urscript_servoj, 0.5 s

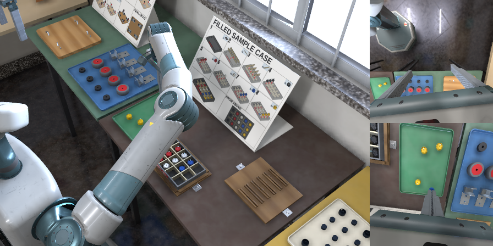R joints 114 0 -103 63 -63 90 -112, 660 78 55, 1 0 -100, 14 99 0, 2. L joints 14 136 6 98 138 -102 10, 352 505 275, 0 0 -100, 0 100 0, 128. Torso joints 378. Base. Camera -54 -776 1093, 47 49 -74, 71 -70 -1
servoj([1.9878, -0.0068, -1.7923, 1.0967, -1.1057, 1.5645, -1.9468]) # right
rq_move(252) # right
servoj([0.2466, 2.3672, 0.1011, 1.7073, 2.4140, -1.7860, 0.1718]) # left
rq_move(0) # left
set_torso([0.378])
set_base([0.000, 0.000, 0.0000])

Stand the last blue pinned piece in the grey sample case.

servoj([2.0891, 0.2641, -1.7820, 1.5321, -1.0749, 1.5260, -1.7982]) # right
rq_move(255) # right
servoj([0.2469, 2.3660, 0.1001, 1.7091, 2.4130, -1.7844, 0.1724]) # left
set_base([0.000, 0.000, 0.0004])
